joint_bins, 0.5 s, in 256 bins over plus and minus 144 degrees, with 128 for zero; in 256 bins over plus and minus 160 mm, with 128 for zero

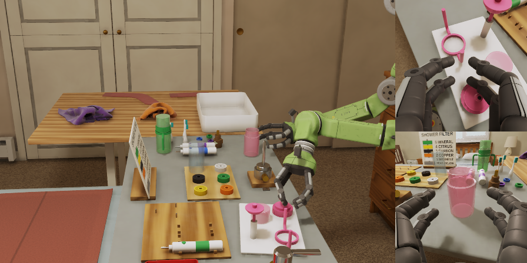R joints 26 -23 31 53 119 -63 -13, 519 -191 866, 88 45 -14, 45 -89 0, 79, tips 18 -47 147, 18 48 147, -18 48 147, -18 -47 147. L joints -11 -19 21 90 -11 -108 -150, 414 316 873, 18 69 -70, 97 -26 0, 20, tips 18 18 146, 18 -18 146, -18 -18 146, -18 18 146. Torso joints 809. Base. Camera 438 1514 1517, 19 -92 -35, -98 -20 0

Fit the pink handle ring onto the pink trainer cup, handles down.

122 134 125 124 131 134 124 111 128 137 128 128 118 128 128 118 128 128 137 128 132 129 126 125 125 135 124 20 128 126 129 128 128 130 128 129 130 128 127 130 128 128 128 128
